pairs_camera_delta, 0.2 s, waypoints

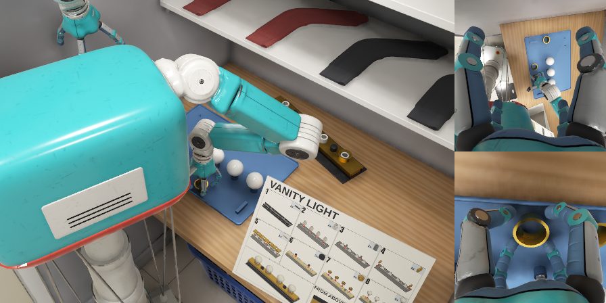R -80 104 1447, -7 70 71, -17 -71 69, 52, tips 0 -33 123, 33 0 123, 0 33 123, -33 0 123. L -323 -258 1110, -2 36 93, 4 -93 36, 126, tips 0 73 123, 73 0 123, 0 -73 123, -73 0 123. Base. Camera 1157, 2 -68 -73

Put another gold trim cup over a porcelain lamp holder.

R: position x=+0 y=+0 z=+0 grip=-8 thumb thumb_x=+0 thumb_y=+6 thumb_z=+0 index index_x=-4 index_y=+0 index_z=+0 middle middle_x=+0 middle_y=-5 middle_z=+0 ring ring_x=+4 ring_y=+0 ring_z=+0 | L: position x=+0 y=+0 z=+0 rotation rx=-0.1 ry=+0.0 rz=+0.0 | base forward=+0 left=+0 turn_left=+0.0
